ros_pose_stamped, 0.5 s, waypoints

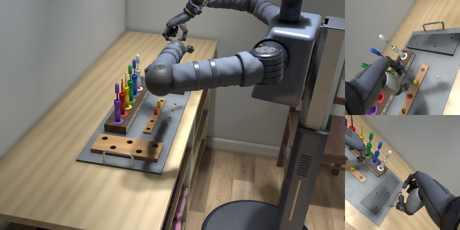R 539 -186 228, 0 0 -100, 92 40 0, 11, tips 17 28 106, 18 66 108, 6 44 74, -10 40 66, -21 39 59. L 512 47 115, 0 0 -100, -93 38 0, 28, tips 15 -25 124, 23 -68 126, 7 -68 125, -10 -40 66, -21 -39 59. Base. Camera -101 1437 854, 32 -81 -50, -92 -39 5
right_pose: {position: {x: 0.5392, y: -0.1865, z: 0.2277}, orientation: {x: -0.546, y: -0.838, z: 0.000, w: 0.002}}
right_gripper: {position: 0.0113}
right_thumb: {thumb_x: 0.0173, thumb_y: 0.0283, thumb_z: 0.1064}
right_index: {index_x: 0.0178, index_y: 0.0655, index_z: 0.1078}
right_middle: {middle_x: 0.0064, middle_y: 0.0438, middle_z: 0.0744}
right_ring: {ring_x: -0.0096, ring_y: 0.0403, ring_z: 0.0655}
right_little: {little_x: -0.0213, little_y: 0.0392, little_z: 0.0593}
left_pose: {position: {x: 0.5117, y: 0.0465, z: 0.1149}, orientation: {x: 0.558, y: -0.830, z: 0.000, w: 0.000}}
left_gripper: {position: 0.0284}
left_thumb: {thumb_x: 0.0147, thumb_y: -0.0250, thumb_z: 0.1244}
left_index: {index_x: 0.0234, index_y: -0.0683, index_z: 0.1257}
left_middle: {middle_x: 0.0065, middle_y: -0.0684, middle_z: 0.1250}
left_ring: {ring_x: -0.0095, ring_y: -0.0400, ring_z: 0.0661}
left_little: {little_x: -0.0210, little_y: -0.0391, little_z: 0.0592}
base: {forward: 0.0000, left: 0.0000, turn_left: 0.000}

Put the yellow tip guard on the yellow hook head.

right_pose: {position: {x: 0.5391, y: -0.1867, z: 0.2269}, orientation: {x: -0.546, y: -0.838, z: 0.000, w: 0.002}}
right_gripper: {position: 0.0116}
right_thumb: {thumb_x: 0.0173, thumb_y: 0.0278, thumb_z: 0.1063}
right_middle: {middle_x: 0.0064, middle_y: 0.0438, middle_z: 0.0745}
right_ring: {ring_x: -0.0097, ring_y: 0.0403, ring_z: 0.0651}
right_little: {little_x: -0.0207, little_y: 0.0390, little_z: 0.0588}
left_pose: {position: {x: 0.5054, y: 0.0421, z: 0.0729}, orientation: {x: 0.549, y: -0.836, z: -0.001, w: 0.002}}
left_gripper: {position: 0.0281}
left_thumb: {thumb_x: 0.0148, thumb_y: -0.0249, thumb_z: 0.1244}
left_middle: {middle_x: 0.0065, middle_y: -0.0678, middle_z: 0.1250}
left_ring: {ring_x: -0.0096, ring_y: -0.0405, ring_z: 0.0663}
left_little: {little_x: -0.0208, little_y: -0.0391, little_z: 0.0592}
